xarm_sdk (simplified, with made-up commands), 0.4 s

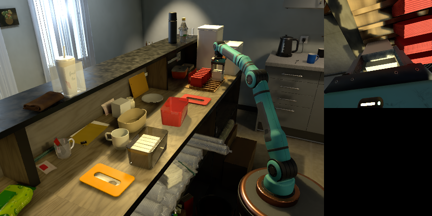R 472 -806 97, 0 0 -100, 95 -30 0, 82. Base. Camera 553 1386 774, 17 -89 -43, -98 -18 -2
arm.set_servo_cartesian([472.2, -806.5, 96.9, 180.0, 0.1, 72.5])
arm.set_gripper_position(637)
base.move(0.0, 0.0, 0.0)

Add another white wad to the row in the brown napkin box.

arm.set_servo_cartesian([477.7, -787.9, 158.7, 180.1, 0.1, 72.5])
arm.set_gripper_position(619)
base.move(0.0, 0.1, 0.0)
